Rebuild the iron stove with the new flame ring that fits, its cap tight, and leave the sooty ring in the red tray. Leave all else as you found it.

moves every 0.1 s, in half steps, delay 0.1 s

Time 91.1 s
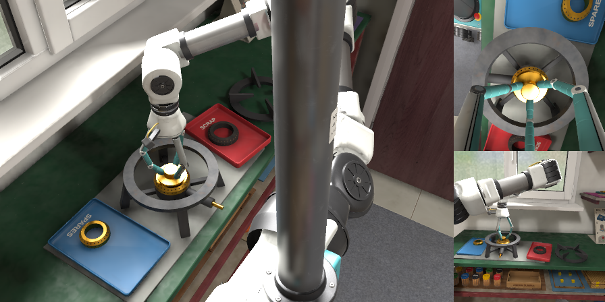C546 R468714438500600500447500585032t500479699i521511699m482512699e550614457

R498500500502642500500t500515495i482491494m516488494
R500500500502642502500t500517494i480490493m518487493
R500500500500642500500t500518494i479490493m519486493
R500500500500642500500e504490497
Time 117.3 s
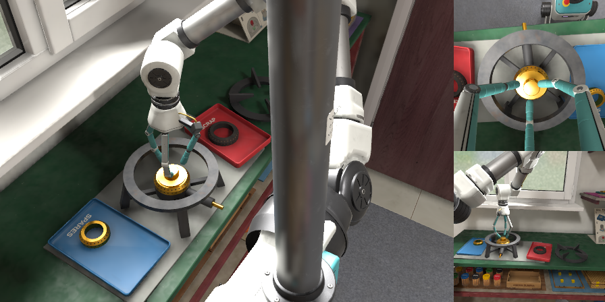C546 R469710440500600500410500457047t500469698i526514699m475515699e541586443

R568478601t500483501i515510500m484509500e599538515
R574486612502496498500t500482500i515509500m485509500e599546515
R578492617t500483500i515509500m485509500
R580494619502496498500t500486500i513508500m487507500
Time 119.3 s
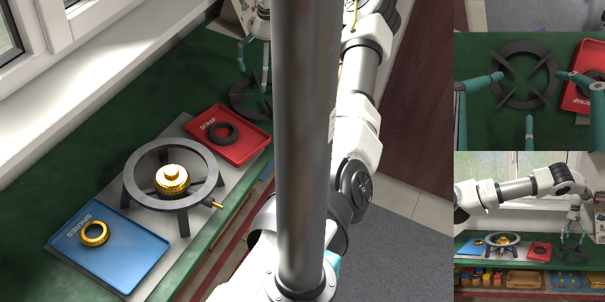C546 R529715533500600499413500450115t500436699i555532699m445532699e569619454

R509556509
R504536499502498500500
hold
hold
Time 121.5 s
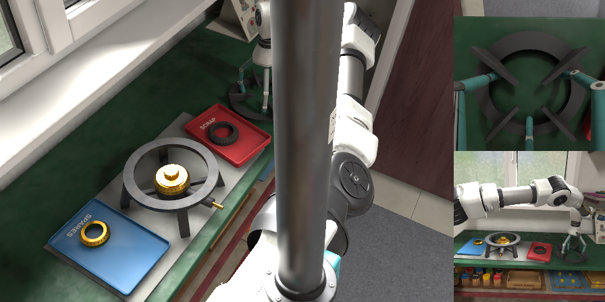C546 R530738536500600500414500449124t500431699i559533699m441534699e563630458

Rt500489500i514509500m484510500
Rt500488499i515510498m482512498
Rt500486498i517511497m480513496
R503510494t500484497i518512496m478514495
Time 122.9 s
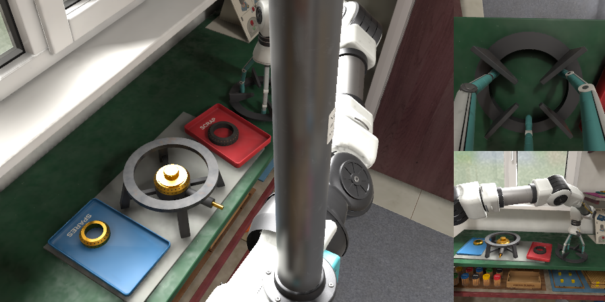C546 R530736536499600500414499449132t500426706i563536707m438534707e564630458

Ri555535470m445536470
R499480494i555534471
R497480494m445536471
Ri554535471
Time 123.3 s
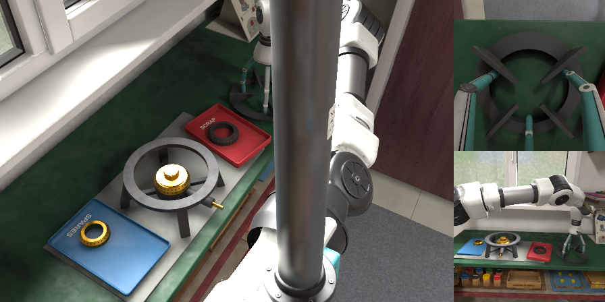C546 R531736536500600500414500449132t500426706i563536706m439535706e565629458

hold
Rm445536471
hold
R501484494
R501472492
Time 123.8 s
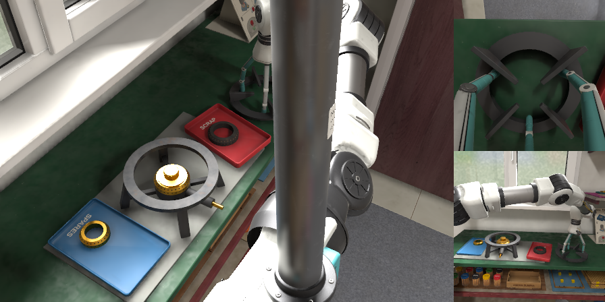C546 R530735536500600500414500449132t500427706i563536706m439535706e565628457

R501456492e500498500
R501432492e506492497
R500410488m445536472
R489390474
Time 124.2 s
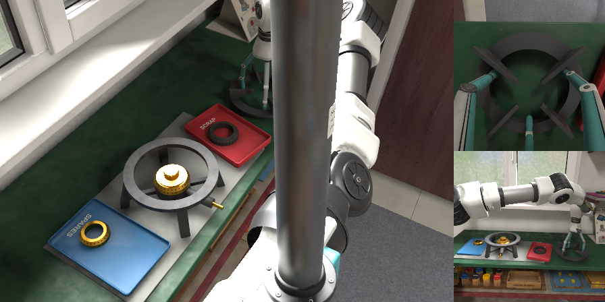C546 R530732536500600500414500449132t500427706i563536706m439535706e566627457

R476382453500498500500
R459390426
R445406406
R437428391
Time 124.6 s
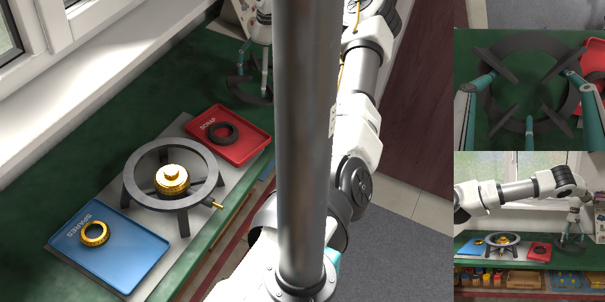C546 R527715531500600500414500449132t500427706i563536706m439535706e572619454

R432444383
R429458378
R427466378
R425476376
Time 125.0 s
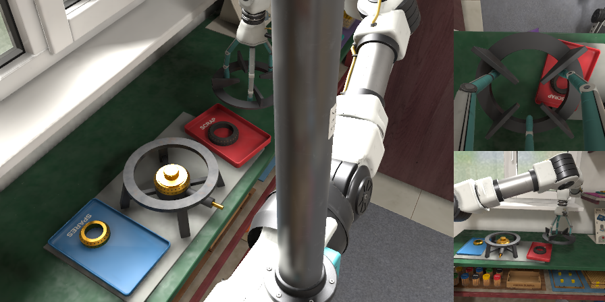C546 R516706513500600501414501449132t500427706i563536706m439535706e577611449

R425482378
R425486376i553535471e485474494
R425488378e478474497
R425490378e472474498
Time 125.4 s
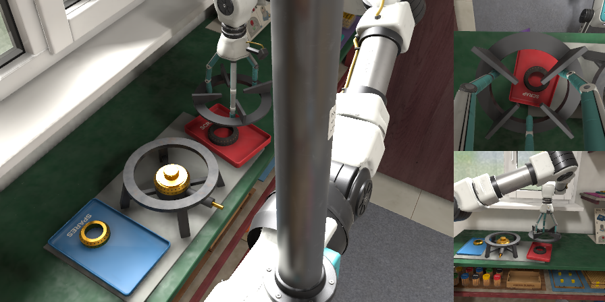C546 R504704494501600501414501449132t500427706i563536706m439535706e576605447

R425490378
R425490378
R425492378500498500500
R427492378
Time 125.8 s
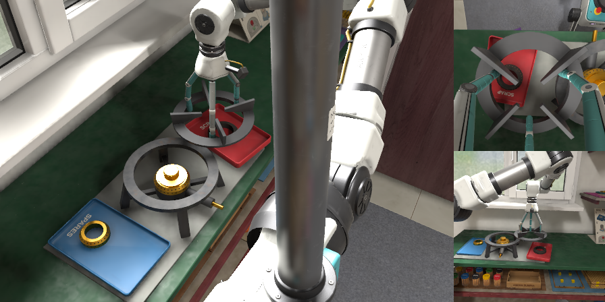C546 R491704474501600501414501449132t500427706i563536705m439535706e569598446

R427494378
R428494382
R432496388498498502500
R440496402e440480494
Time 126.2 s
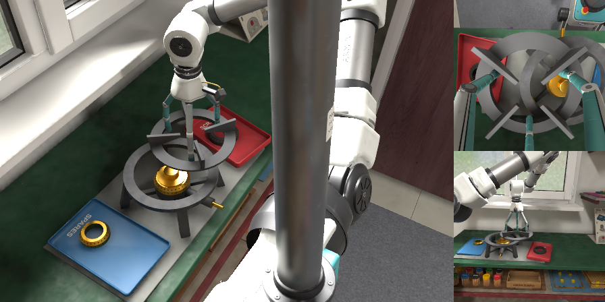C546 R479705455501600501415502448132t500427706i563536705m439536706e556590444

R450498415
R464504435
R474508454
R485506472m444535472
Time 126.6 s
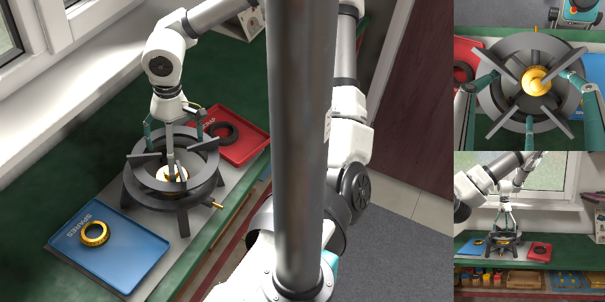C546 R469706440501600501415501447132t500427706i563536705m439536706e545586443

hold
hold
hold
hold
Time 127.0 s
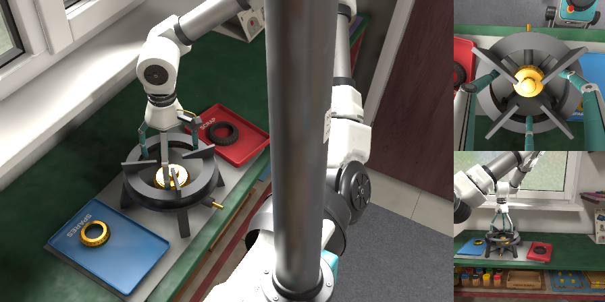C546 R467708437500600500415501447132t500427706i563537705m439535706e541586443

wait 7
R502500500
R502508502i554534472
R502514502
R502516500
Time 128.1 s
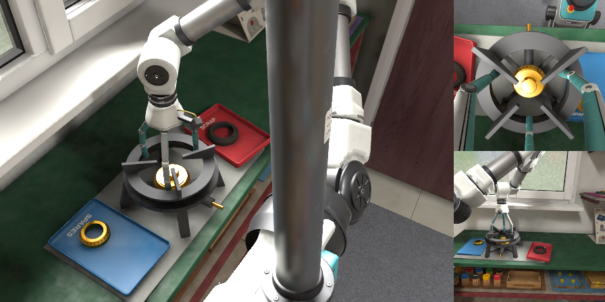C546 R468709438500600500415500447132t500427706i563537705m439535706e541586443

R500512498
R501508496
R501504496
R501502496
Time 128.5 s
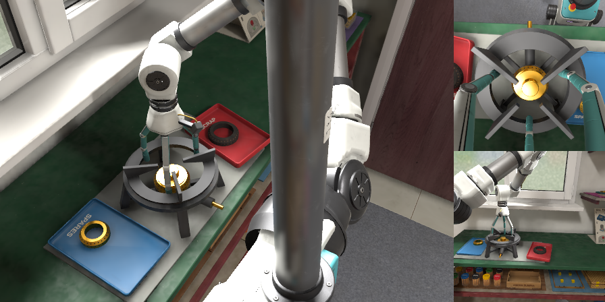C546 R468712438500600500415500447132t500427706i563537705m439535706e539587444

hold
hold
hold
hold
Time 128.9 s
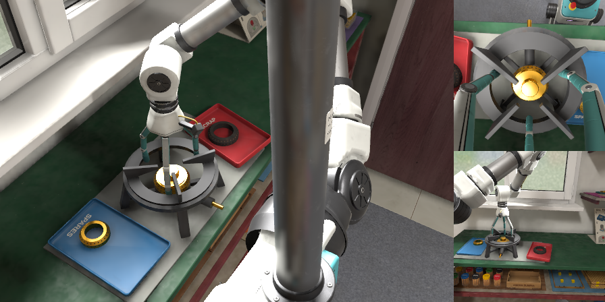C546 R468713438500600500415500447132t500427706i563537705m439535706e539588444

hold
hold
hold
R502500496
R502502496
hold
hold
hold
R500502498
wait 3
R500504498t500477492i524514490m475515490
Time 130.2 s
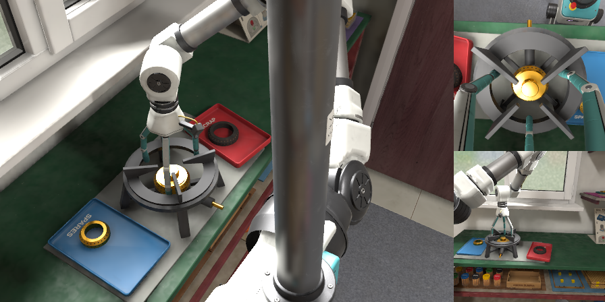C546 R468713438500600500415500447132t500427706i563537705m439535706e539588444

Rt500488493i511506493m488507493
R500506498t500492494i506503494m492505494
R502504498t500497496i501501496m497502496
R502504498t500503498i497498498m502499498
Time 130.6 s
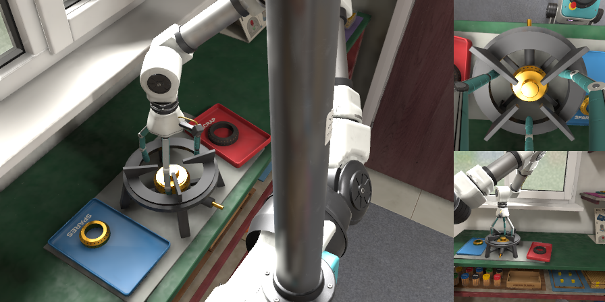C546 R468714438500600500415500447130t500427701i562536701m439535702e539588444

Rt500507498i499499499m505498498
Rt500502499i496498500m502499499
R501498496t500504500i496498500m503499500
R501496496t500504500i494497500m504497500
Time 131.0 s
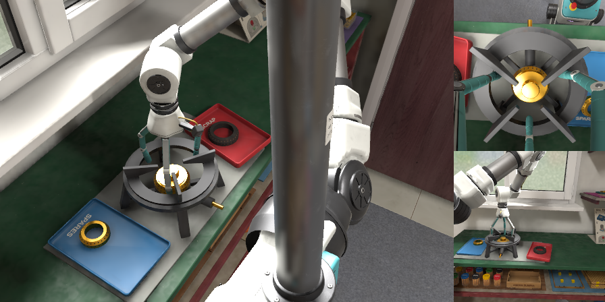C546 R468714438500600500415500447123t500432699i559534700m442533699e539588444

R501492496t500506500i495497500m506496500
R501480496t500501500i498499500m501499500
R498466498i502501500m498502500
R498442498i502501500m497502500e535488492
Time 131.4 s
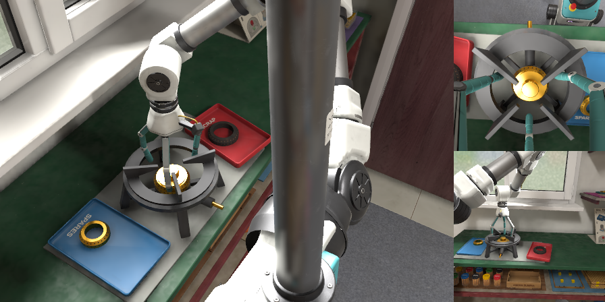C546 R468713438500600500415500447112t500437699i554531700m447530700e539588444

R501420496e544484487
R501402496e551478482
R501396496e549476480
R501402496
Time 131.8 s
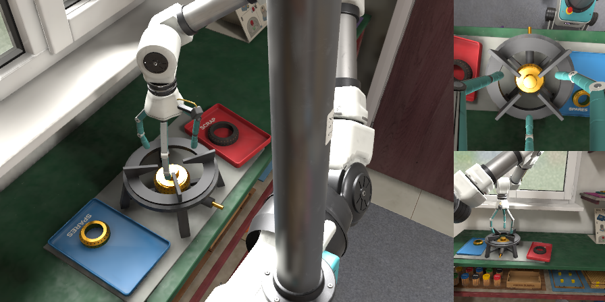C546 R468699438500600500415500447116t500436700i556532700m444532700e545585442

R500412498
R500430498
R500446498
R501466496
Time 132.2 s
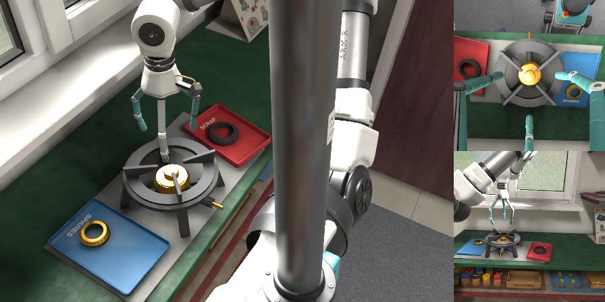C546 R468685438500600500415500447116t500436700i556532700m444532700e550580438

hold
hold
hold
hold
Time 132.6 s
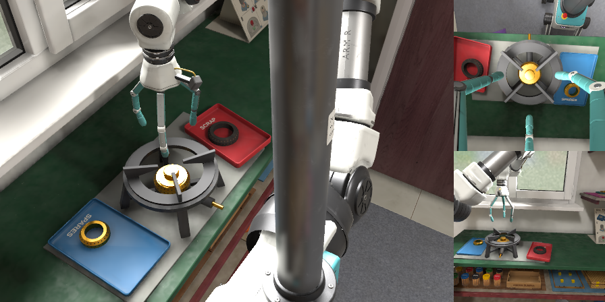C546 R468682438500600500415500447116t500436700i556532700m444532700e551579437

hold
hold
hold
hold
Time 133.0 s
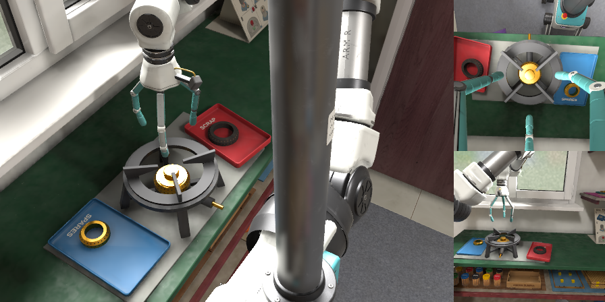C546 R468682438500600500415500447116t500436700i556532700m444532700e551579437

hold
hold
hold
hold
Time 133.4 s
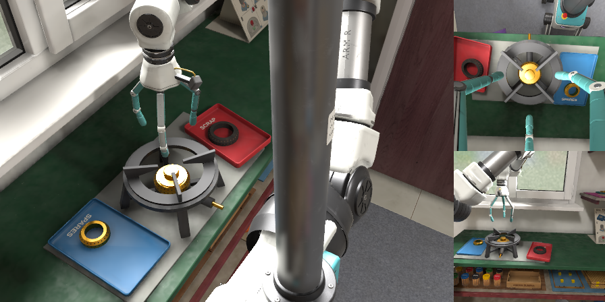C546 R468682438500600500415500447116t500436700i556532700m444532700e551579437

done
